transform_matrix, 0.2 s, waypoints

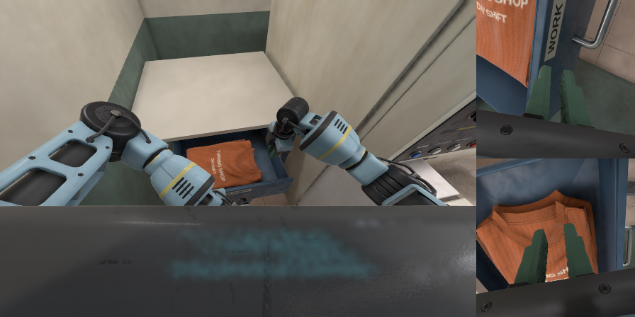R 486 -134 205, 7 11 -99, -98 -19 -9, 20. L 311 80 143, 52 21 -83, -83 -12 -55, 12. Base. Head 0 54. Camera 95 0 713, 58 0 -81, 0 -100 0
right matrix: 0.202 -0.977 0.074 0.486 -0.975 -0.194 0.109 -0.134 -0.092 -0.094 -0.991 0.205; gripper: 0.020
left matrix: 0.217 -0.829 0.516 0.311 -0.970 -0.122 0.212 0.080 -0.113 -0.547 -0.830 0.143; gripper: 0.012
base: 0.000 0.000 0.000
head: -0.001 0.950

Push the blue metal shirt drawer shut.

right matrix: 0.202 -0.977 0.074 0.487 -0.975 -0.194 0.110 -0.134 -0.093 -0.094 -0.991 0.205
left matrix: 0.209 -0.774 0.597 0.317 -0.975 -0.118 0.188 0.060 -0.075 -0.622 -0.780 0.127; gripper: 0.008
head: 0.001 0.950
